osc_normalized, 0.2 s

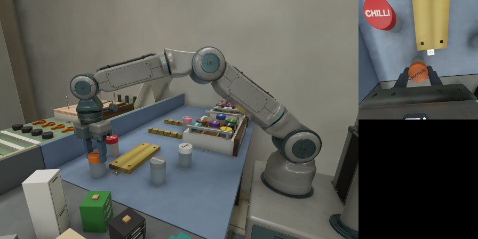R 637 292 67, -1 0 -100, -100 2 1, 47. Base. Camera 181 673 363, 38 -87 -30, -91 -41 2

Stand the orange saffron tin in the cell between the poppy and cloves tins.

[-0.002, -0.006, 0.084, 0.000, 0.000, 0.000, 0.31, 0.000, 0.000, 0.000]
